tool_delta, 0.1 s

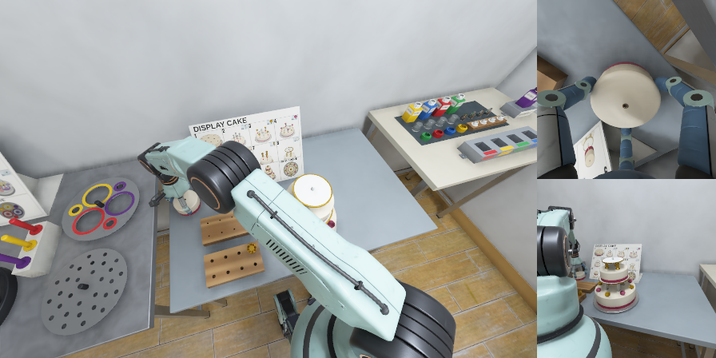R -329 706 386, 0 100 0, -46 1 89, 90, tips 0 -54 147, 46 25 147, -46 26 147. Base. Camera 746, 0 82 57, 100 0 0

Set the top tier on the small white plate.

R499499485500500500485t500511499i484492498m515492498 B500500500
